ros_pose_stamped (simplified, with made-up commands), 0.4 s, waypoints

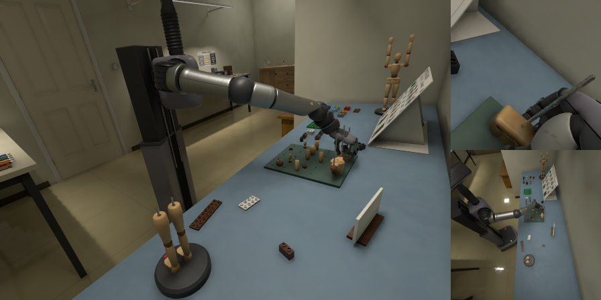R 703 -134 755, 10 18 -98, 87 -50 0, 22, tips 12 15 105, 12 63 105, 6 37 62, -9 34 55. Base. Camera 432 -922 1143, -22 89 -40, 98 19 -12
pose: {position: {x: 0.7029, y: -0.1336, z: 0.7546}, orientation: {x: -0.861, y: -0.497, z: -0.090, w: 0.053}}
gripper: {position: 0.0219}
thumb: {thumb_x: 0.0122, thumb_y: 0.0154, thumb_z: 0.1046}
index: {index_x: 0.0124, index_y: 0.0632, index_z: 0.1054}
middle: {middle_x: 0.0057, middle_y: 0.0367, middle_z: 0.0624}
ring: {ring_x: -0.0088, ring_y: 0.0337, ring_z: 0.0551}
base: {forward: 0.0000, left: 0.0000, turn_left: 0.000}

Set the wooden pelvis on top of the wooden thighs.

pose: {position: {x: 0.7031, y: -0.1330, z: 0.7538}, orientation: {x: -0.861, y: -0.497, z: -0.090, w: 0.053}}
gripper: {position: 0.0148}
thumb: {thumb_x: 0.0122, thumb_y: 0.0204, thumb_z: 0.1046}
index: {index_x: 0.0124, index_y: 0.0582, index_z: 0.1054}
middle: {middle_x: 0.0057, middle_y: 0.0367, middle_z: 0.0626}
ring: {ring_x: -0.0088, ring_y: 0.0342, ring_z: 0.0546}
